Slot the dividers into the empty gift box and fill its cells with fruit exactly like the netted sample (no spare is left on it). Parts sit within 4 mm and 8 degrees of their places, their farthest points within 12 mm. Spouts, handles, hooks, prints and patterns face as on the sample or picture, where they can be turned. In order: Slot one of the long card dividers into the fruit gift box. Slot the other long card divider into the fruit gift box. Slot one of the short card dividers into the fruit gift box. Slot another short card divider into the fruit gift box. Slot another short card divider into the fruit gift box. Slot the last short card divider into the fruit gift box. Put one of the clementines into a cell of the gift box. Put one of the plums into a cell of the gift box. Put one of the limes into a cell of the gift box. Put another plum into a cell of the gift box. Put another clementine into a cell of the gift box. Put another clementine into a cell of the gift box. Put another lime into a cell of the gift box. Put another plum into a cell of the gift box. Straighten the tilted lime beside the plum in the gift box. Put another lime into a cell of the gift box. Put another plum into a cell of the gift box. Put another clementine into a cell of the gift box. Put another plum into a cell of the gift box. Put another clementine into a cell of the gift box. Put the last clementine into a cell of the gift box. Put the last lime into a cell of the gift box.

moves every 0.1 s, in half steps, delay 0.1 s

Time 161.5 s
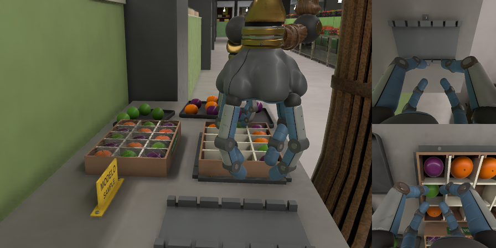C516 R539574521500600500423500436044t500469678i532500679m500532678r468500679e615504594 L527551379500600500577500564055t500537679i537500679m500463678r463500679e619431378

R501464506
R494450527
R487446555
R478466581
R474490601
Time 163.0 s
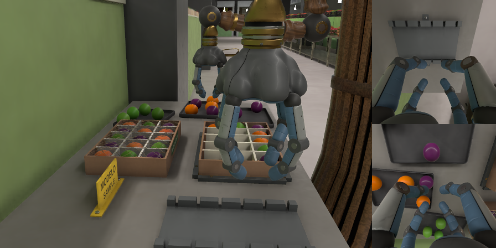C516 R521564587501600499424500436044t500469678i532500679m500532678r468500679e624503597 L527551379500600500577500564055t500537679i537500679m500463678r463500679e619431379

R472502609
R472502607
R473500605
R474500599
R481500576
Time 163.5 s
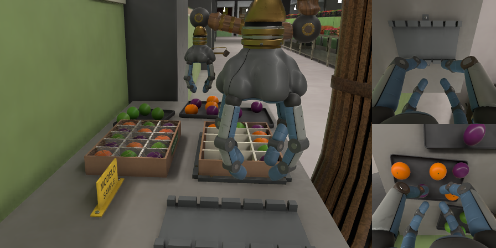C516 R512564615501600499423500436044t500469678i532500679m500532678r468500679e616504598 L527551379500600500577500564055t500537679i537500679m500463678r463500679e619431379

R488500549
R495500524
hold
hold
hold
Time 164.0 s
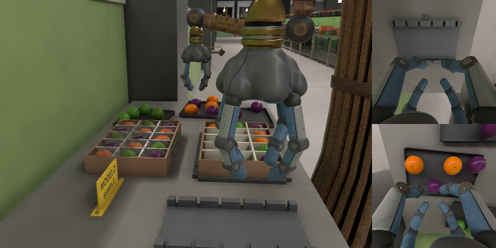C516 R510564624500600500423500436044t500469678i532500679m500532678r468500679e610504599 L527551379500600500577500564055t500537679i537500679m500463678r463500679e619431379

R502512500
R500526500
R500542500500498500500
R498550500500496502500
R500546500
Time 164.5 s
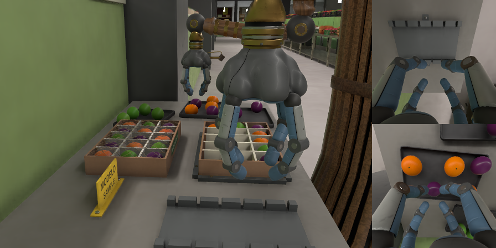C516 R510571623501600500424500435044t500469678i532500679m500532678r468500679e610504599 L527551379500600500577500564055t500537679i537500679m500463678r463500679e619431379

R502536502500498500500t500502500i498500500m500498500r502500500
R502522502500498500500t500504500i496500500m500493500r504500500
R502512502i496500500m500494500r504500500
Rt500504500i496500500r505500500
Rt500504500i496500500m500495500r505500500
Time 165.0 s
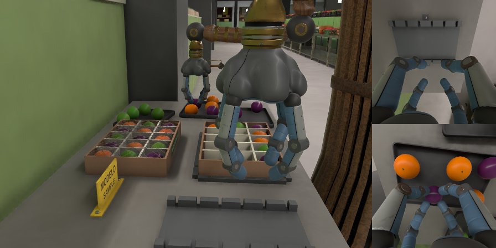C516 R509578623500600500425500434035t500472678i528500679m500527679r471500679e610504599 L527551379500600500577500564055t500537679i537500679m500463678r463500679e619431379

Rt500499500i496500500m500501500r505500500
Rt500501499i499500499m500498499r502500499
Rt500504498i495500497m500494497r506500497
Rt500508497i490500495m500489495r510500494
Rt500508497i489500495m500488495r512500494
R502498502i489500495m500489495
R502492502t500505497i491500496m500491496r509500496
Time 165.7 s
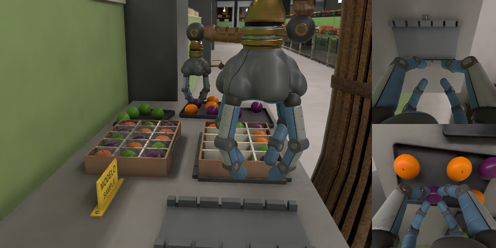C516 R510578623500600500425500434032t500474678i526500678m500525678r474500678e611504599 L527551379500600500577500564055t500537679i537500679m500463678r463500679e619431379

R500482502t500504498i493500497m500494497r507500497
R500468502
R502458502
R502470502t500505497m500492496r508500496
Rt500506497i491500496m500491496r510500496
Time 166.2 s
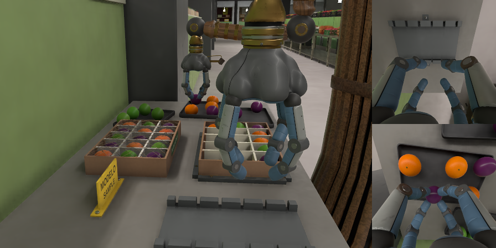C516 R509572623500600500425500434032t500474678i525500678m500525678r474500678e611504599 L527551379500600500577500564055t500537679i537500679m500463678r463500679e619431379

Rt500507497i490500495m500490495r511500495
hold
R502498502
R502482502
R503466496
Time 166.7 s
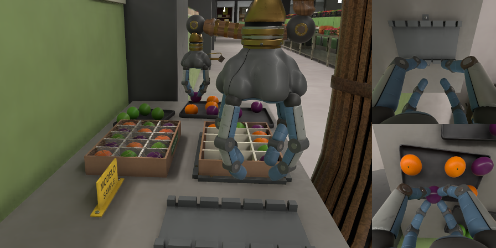C516 R509571623500600500425500434031t500475678i525500678m500525678r474500678e611504599 L527551379500600500577500564055t500537679i537500679m500463678r463500679e619431379

R504456470
R506458438
R509474412
R512492398
R511500394500502500500
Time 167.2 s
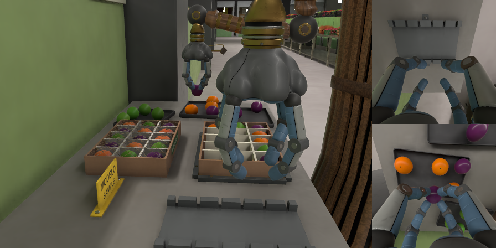C516 R511561611500600500425500434031t500475678i525500678m500525678r474500678e613504598 L527551379500600500577500564055t500537679i537500679m500463678r463500679e619431379

R511500394
R511500394
R511500394
R511500394i491499496
R511500392
